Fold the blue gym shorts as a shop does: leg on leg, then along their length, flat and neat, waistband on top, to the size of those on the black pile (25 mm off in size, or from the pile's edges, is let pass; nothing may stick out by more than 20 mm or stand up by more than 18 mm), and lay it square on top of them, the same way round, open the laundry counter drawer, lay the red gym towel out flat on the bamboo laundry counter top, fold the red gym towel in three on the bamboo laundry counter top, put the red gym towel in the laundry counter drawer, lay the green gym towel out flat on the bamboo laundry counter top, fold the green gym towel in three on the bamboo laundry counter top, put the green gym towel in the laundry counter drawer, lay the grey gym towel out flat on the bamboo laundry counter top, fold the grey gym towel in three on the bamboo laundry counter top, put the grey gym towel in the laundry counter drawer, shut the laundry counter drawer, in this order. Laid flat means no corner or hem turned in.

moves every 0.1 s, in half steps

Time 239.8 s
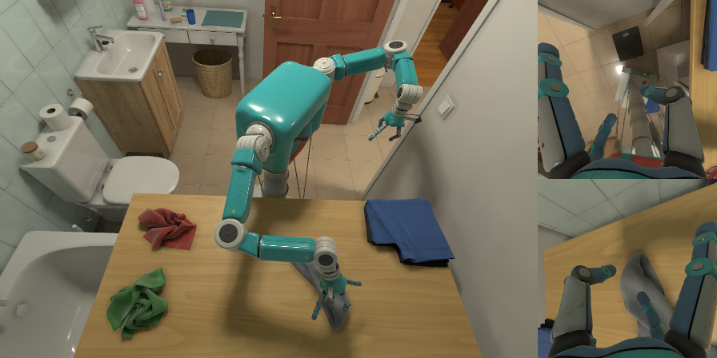C555 R565728290532581450459559569045t500471623i596500608m500529623r404500609e478695331 L638704458500600500546500411050t500532623i596500608m500468623r404500608e645653531

R448460508510520502500
R444458509510520504500
R438456511510522504500
R435456513512522503500
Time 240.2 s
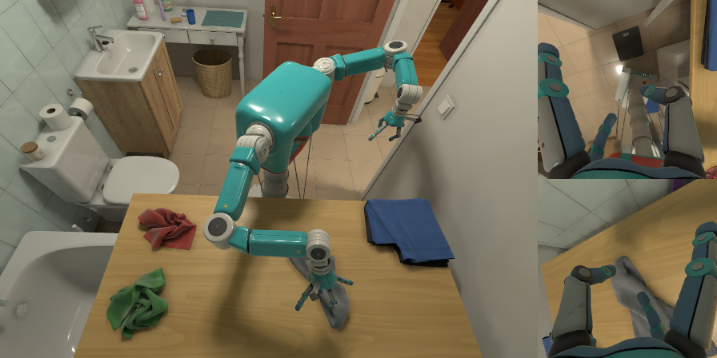C555 R553720292522585452470553579045t500471623i596500608m500529623r404500609e471687332 L638704458500600500546500411050t500532623i596500608m500468623r404500608e645653531

R431460513512524503500
R425464513512526503500
R423468514514524503500
R419474514512524501500e447448524
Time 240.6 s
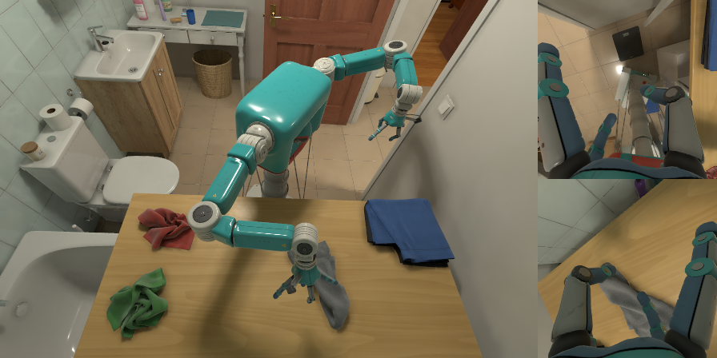C555 R536713295512590458484544589045t500471623i596500608m500529623r404500609e461676335 L638704458500600500546500411050t500532623i596500608m500468623r404500608e645653531

R415480516510526500500e441464531
R415486518510526500500e443496531
R411488516510526500500e445526531
R407488516508528500500e447544530
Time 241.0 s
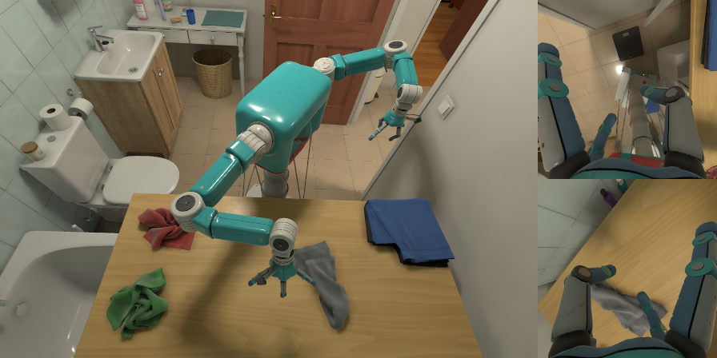C555 R516710298505593463503537593045t500471623i596500608m500529623r404500609e448674341 L638704458500600500546500411050t500532623i596500608m500468623r404500608e645653531

R405488516508528500500e453548532
R405490516508528500500e448532538
R405490516508528498500e442504547
R405490518508526500500e444488549
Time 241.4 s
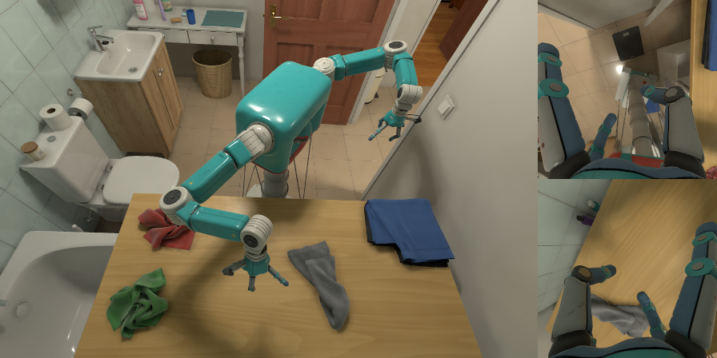C555 R495708302499595468523531592045t500471623i596500608m500529623r404500609e437681350 L638704458500600500546500411050t500532623i596500608m500468623r404500608e645653531

R407490518506526500500e446490550
R407494516506526500500e452496550
R409492514508524500500e458508548
R413492516508522498500
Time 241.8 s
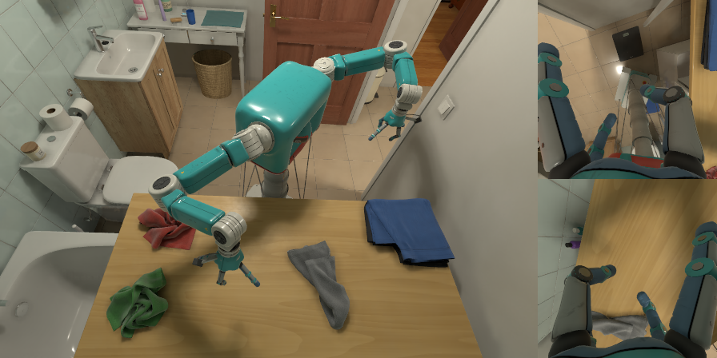C555 R474707306494596474540526588045t500471623i596500608m500529623r404500609e426680361 L638704458500600500546500411050t500532623i596500608m500468623r404500608e645653531

R415496518506522500500
R419496514506522500500
R423496514506520500500
R429496513506518500500
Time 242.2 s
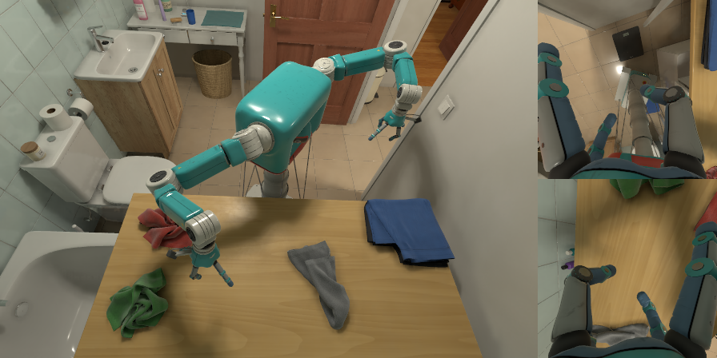C555 R457707309492598480554522581045t500471623i596500608m500529623r404500609e420685370 L638704458500600500546500411050t500532623i596500608m500468623r404500608e645653531

R435498513504516500500
R458498508502510500500
hold
hold
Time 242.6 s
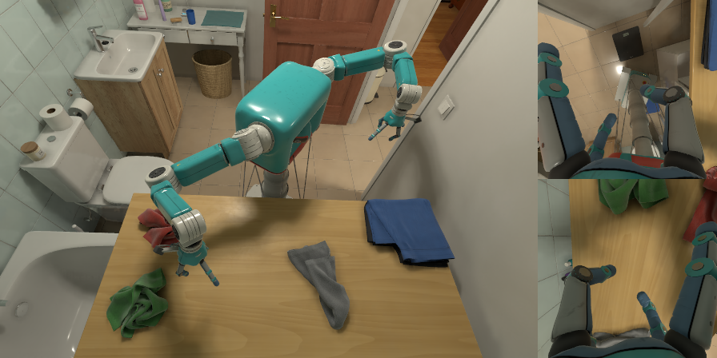C555 R450707311491598482559520578045t500471623i596500608m500529623r404500609e418686374 L638704458500600500546500411050t500532623i596500608m500468623r404500608e645653531

hold
hold
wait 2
R500500500
R500500500
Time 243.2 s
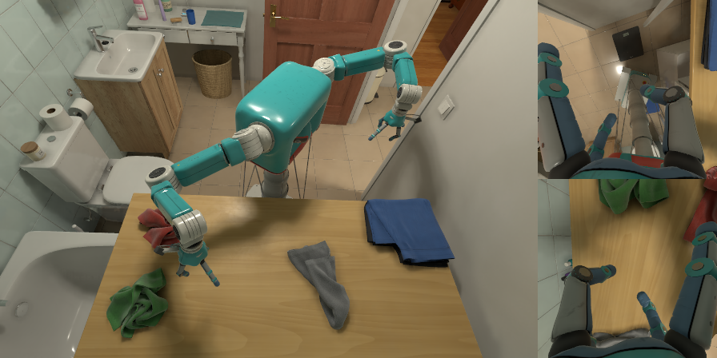C555 R450707311491598482559520578045t500471623i596500608m500529623r404500609e418686374 L638704458500600500546500411050t500532623i596500608m500468623r404500608e645653531

R500498500
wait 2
R474504503502506498500
R448510504504512498500
R430514507504518498500
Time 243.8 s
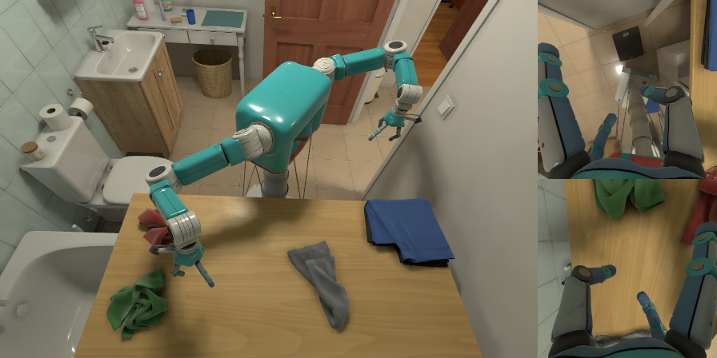C555 R445708311491598483562519576045t500471623i596500608m500529623r404500609e417687376 L638704458500600500546500411050t500532623i596500608m500468623r404500608e645653531

R424516509502520496500
R420518510502520496500
R420516508504518498500
R430514507504516498500
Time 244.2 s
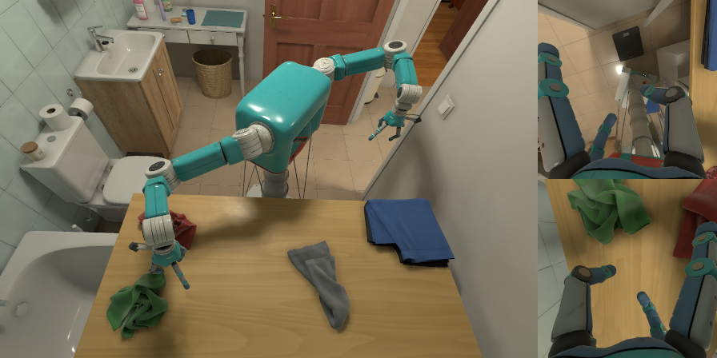C555 R428712313491599487573515566045t500471623i596500608m500529623r404500609e415689383 L638704458500600500546500411050t500532623i596500608m500468623r404500608e645653531

R442512507502514498500
R466506504
R488500501500502500500
hold
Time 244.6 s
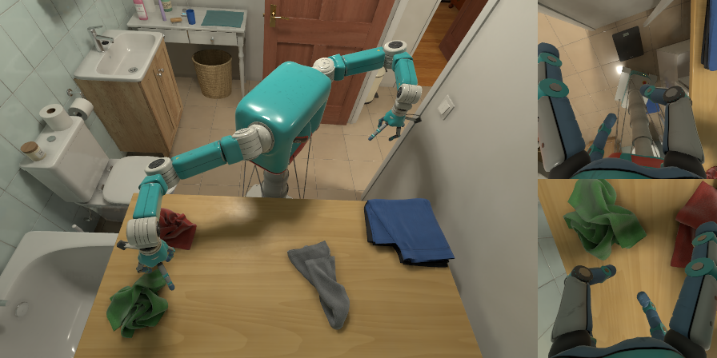C555 R420714314492599489578513562045t500471623i596500608m500529623r404500609e414689385 L638704458500600500546500411050t500532623i596500608m500468623r404500608e645653531

hold
R500502504496502506500t500503500m500497500
R500506506493502512500t500505499i499500501m500493499r500500499
R502508506489500517500t500502500i501500500m500498500
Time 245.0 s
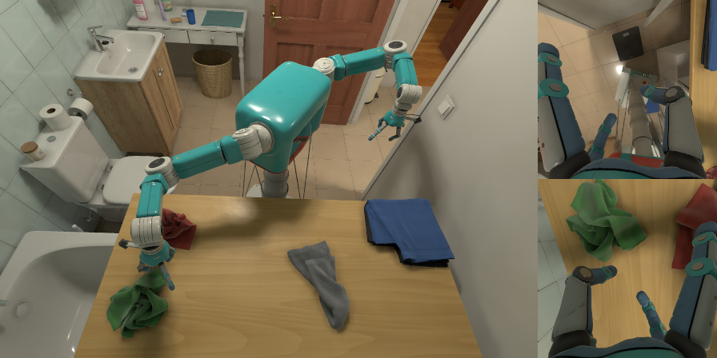C555 R420715314487598486577519560041t500473623i596500608m500527623r405500609e413690387 L638704458500600500546500411050t500532623i596500608m500468623r404500608e645653531

R500512506487500519500t500506498i499500501m500492497
R498518506485500521500t500499501i501500500m500502501
R498524504485500523500m500502501r498500498
R498528504483500523500r498500498
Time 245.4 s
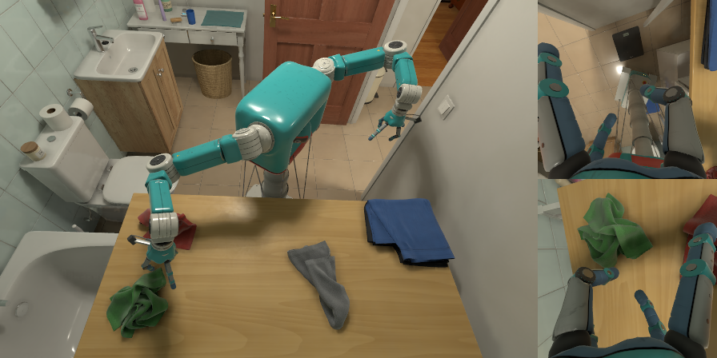C555 R419719315472593476573537557037t500475623i595500609m500525622r408500612e412692392 L638704458500600500546500411050t500532623i596500608m500468623r404500608e645653531

R498532504483500523500i501500499r498500498e503532526
R496536504483500523500r496500496e509548526
R496538502483500525500e511546524
R496540502483502525500e513548523
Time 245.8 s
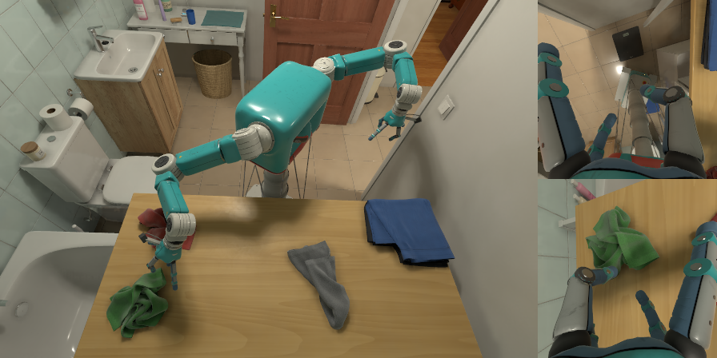C555 R419727315456582464564557551040t500473623i597500608m500526623r408500612e414700398 L638704458500600500546500411050t500532623i596500608m500468623r404500608e645653531

R496542502483502523500e517552523
R496542502487500519500e515544523
R494542500491500512500
R494546496494500506500
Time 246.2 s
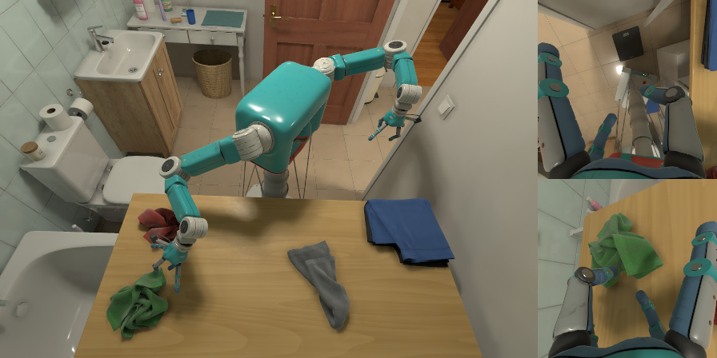C555 R418737316445571457556570544040t500473623i596500608m500526623r408500612e417709403 L638704458500600500546500411050t500532623i596500608m500468623r404500608e645653531

R492546494
R490546494
R492540496
R496522498
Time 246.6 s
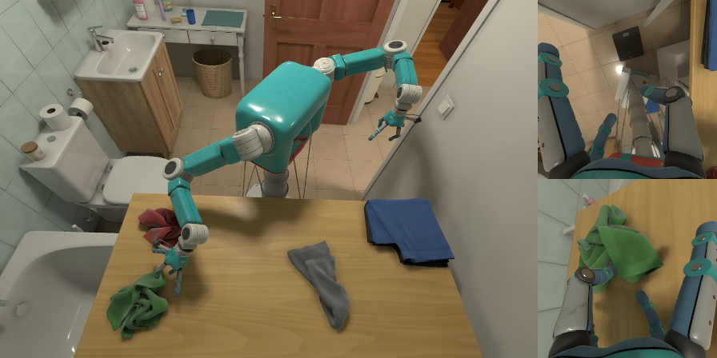C555 R416747314444571457555571544040t500473623i596500608m500526623r408500612e418713404 L638704458500600500546500411050t500532623i596500608m500468623r404500608e645653531

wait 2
R500498500
hold
R498502496
R496504494
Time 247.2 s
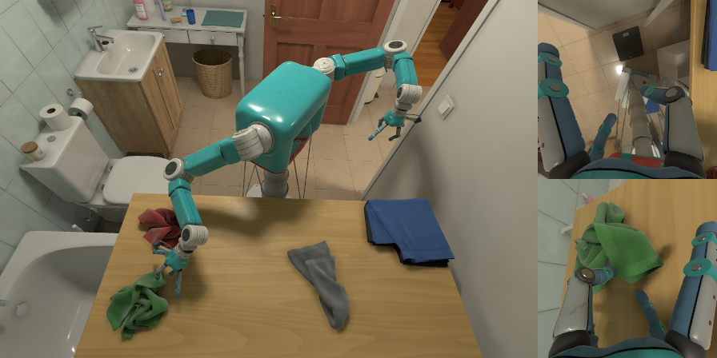C555 R416748314444571457555571544040t500473623i596500608m500526623r408500612e419713404 L638704458500600500546500411050t500532623i596500608m500468623r404500608e645653531

R494504492
R492504494
R494504494
R494504492500498500500
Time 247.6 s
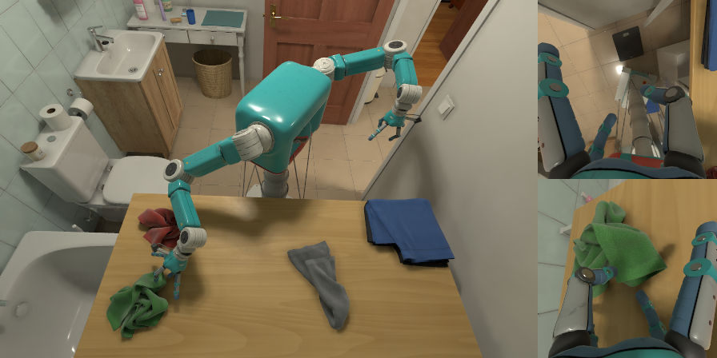C555 R414750312444571457555571544040t500473623i596500608m500526623r408500612e419714403 L638704458500600500546500411050t500532623i596500608m500468623r404500608e645653531

R494502492
R492502494
R492502492
R492500492
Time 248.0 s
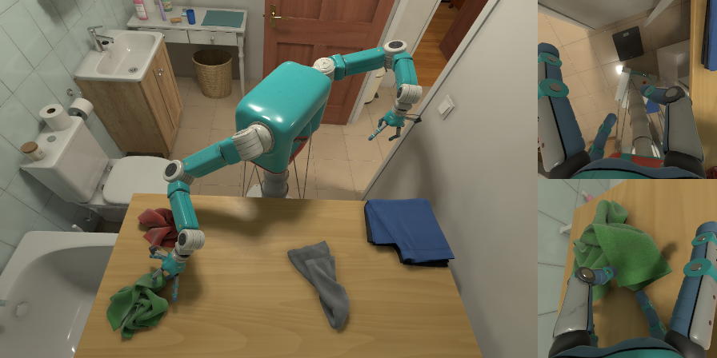C555 R413751311444571456555571544040t500473623i596500608m500526623r408500612e419713402 L638704458500600500546500411050t500532623i596500608m500468623r404500608e645653531

R492498492500500498500
R492498492
R490500492
R490500494
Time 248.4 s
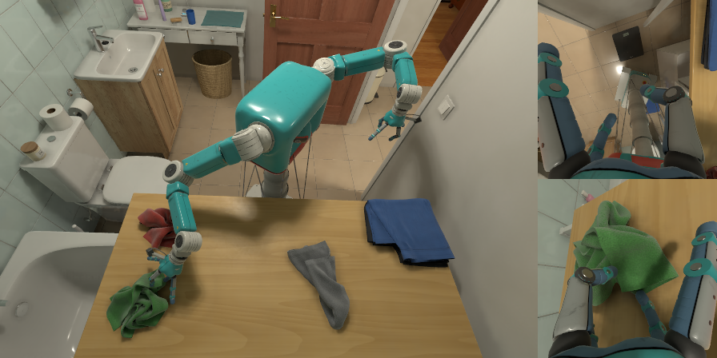C555 R411751309445571456556570544040t500473623i596500608m500526623r408500612e419713401 L638704458500600500546500411050t500532623i596500608m500468623r404500608e645653531

R492498494
R492498494
R492498494e504506498
hold
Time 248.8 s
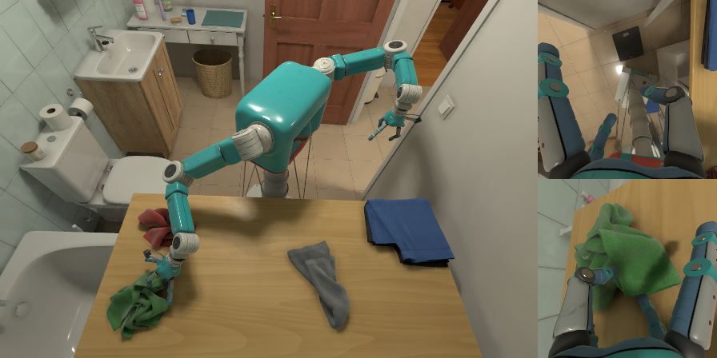C555 R409751308445571456556570544040t500473623i596500608m500526623r408500612e419713401 L638704458500600500546500411050t500532623i596500608m500468623r404500608e645653531

hold
hold
hold
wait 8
Rt500506500m500495500
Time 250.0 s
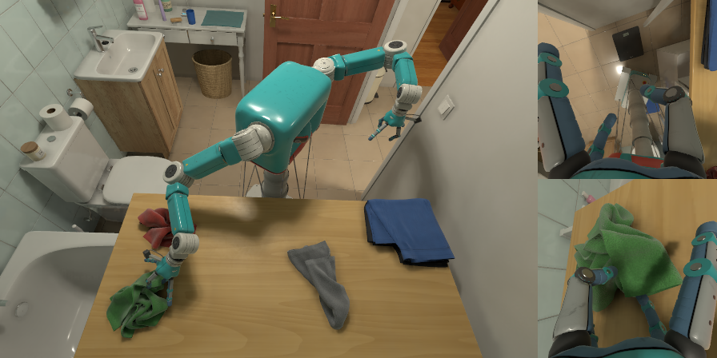C555 R409751308445571456556570544040t500474623i596500608m500526623r408500612e419714401 L638704458500600500546500411050t500532623i596500608m500468623r404500608e645653531

hold
Rt500506500
Rt500506500m500495500
Rt500506500m500495500
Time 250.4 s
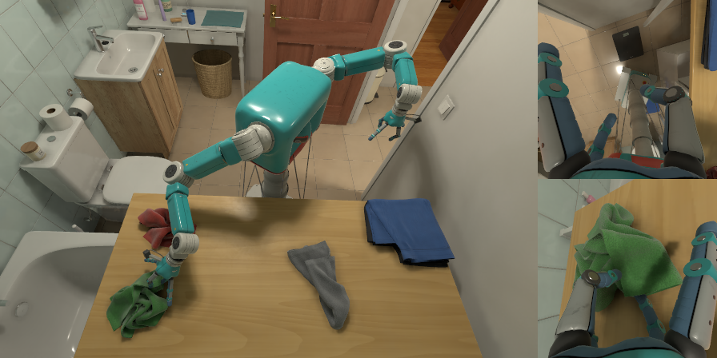C555 R409751308445571456556570544026t500481623i596500608m500521623r408500612e419714401 L638704458500600500546500411050t500532623i596500608m500468623r404500608e645653531

Rt500506500m500495500
Rt500506500m500495500
Rt500506500m500495500
Rt500506500m500495500
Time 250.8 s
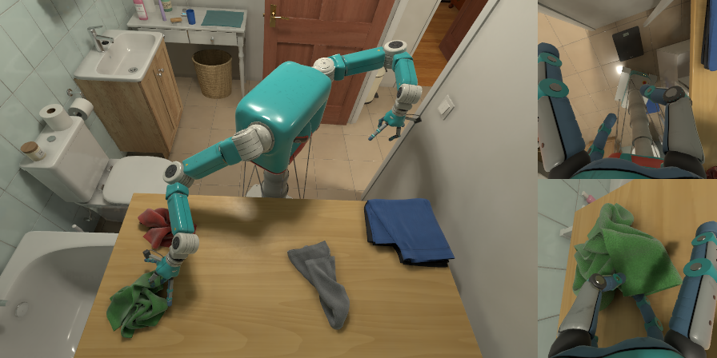C555 R409751308445571456556570544014t500489624i596500608m500516623r408500612e419714401 L638704458500600500546500411050t500532623i596500608m500468623r404500608e645653531

Rt500506500m500495500
Rt500506500m500495500
Rt500506500m500494500
Rt500506499m500494499
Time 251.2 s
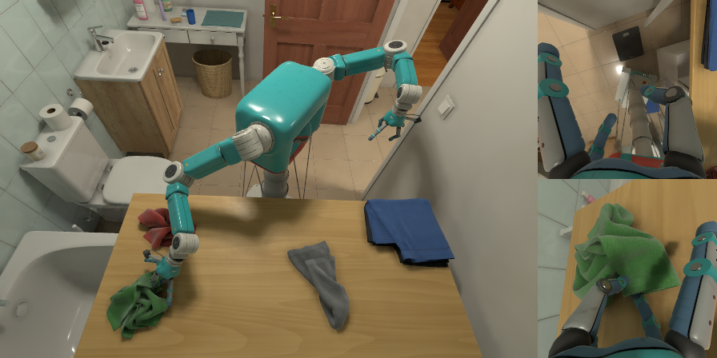C555 R409751308445571456556570544004t500494624i596500608m500512624r408500612e419714401 L638704458500600500546500411050t500532623i596500608m500468623r404500608e645653531

Rt500507499m500493499
Rm500492499
Rt500507496m500491496
Rt500517489i496500503m500477486r498500498
Rt500525482i495500504m500467475r501500500
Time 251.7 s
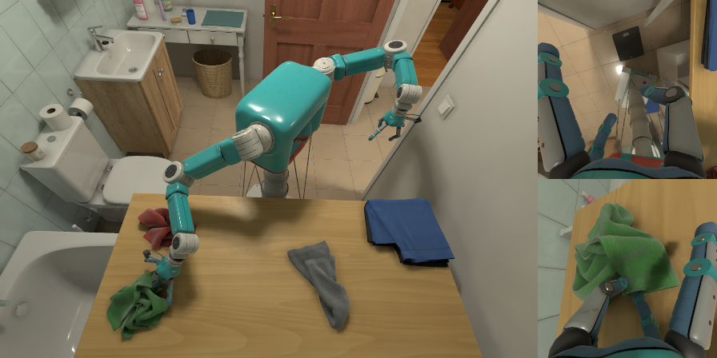C555 R409751308445571456556570544002t500495625i595500610m500510625r408500612e419714401 L638704458500600500546500411050t500532623i596500608m500468623r404500608e645653531

Rt500528480i495500504m500464471r503500503
Ri495500504r504500503
Ri495500504r503500502
Ri495500504r503500502
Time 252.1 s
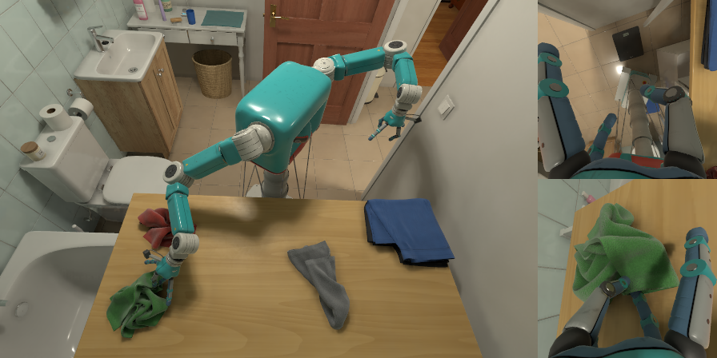C555 R409751308445571456556570544001t500496625i589500614m500510625r413500616e419714401 L638704458500600500546500411050t500532623i596500608m500468623r404500608e645653531

Ri494500504r504500502
Ri494500504r504500502
Ri494500504r504500502
Ri494500503r505500503
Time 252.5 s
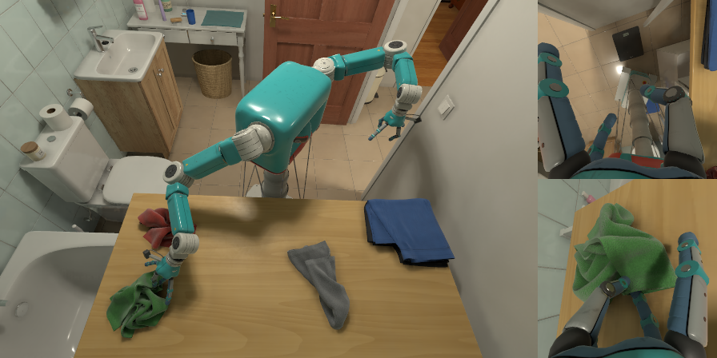C555 R409751308445571456556570544001t500496625i583500619m500510625r418500619e419714401 L638704458500600500546500411050t500532623i596500608m500468623r404500608e645653531

Ri495500503r505500503
Rr505500502
Ri496500502r503500501
Ri498500501
Rr502500501
Ri499500500
hold
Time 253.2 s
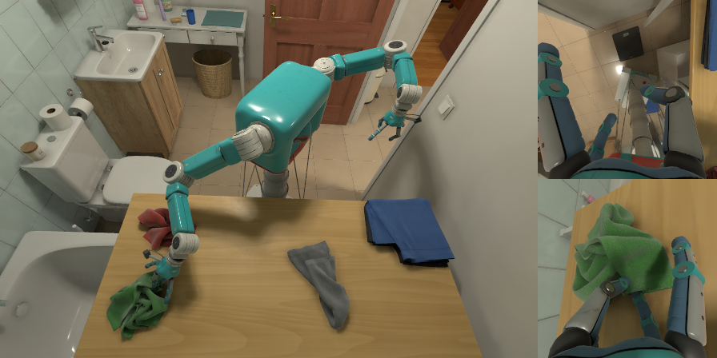C555 R409751308445571456556570544001t500496625i576500622m500510625r425500622e419714401 L638704458500600500546500411050t500532623i596500608m500468623r404500608e645653531

Ri499500500
Ri499500500
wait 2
R502476500500498500500
R504454502500496500500
R506444504500494500500
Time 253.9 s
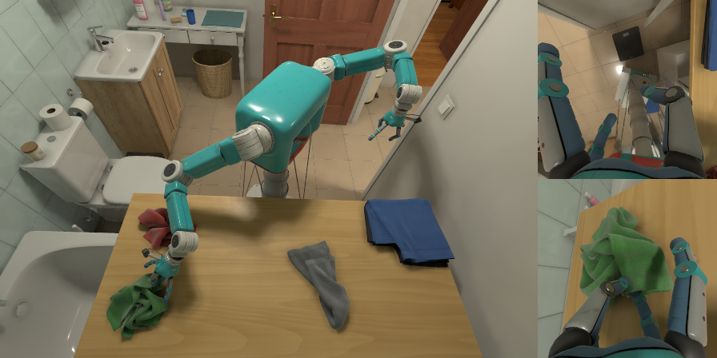C555 R409746308446571455555570545001t500496625i575500622m500510625r425500622e418711401 L638704458500600500546500411050t500532623i596500608m500468623r404500608e645653531

R508442504500494502500e494490502
R510438504500492502500e502504500
R510434504500492500500e500498498
R512430503498492500500e502502496
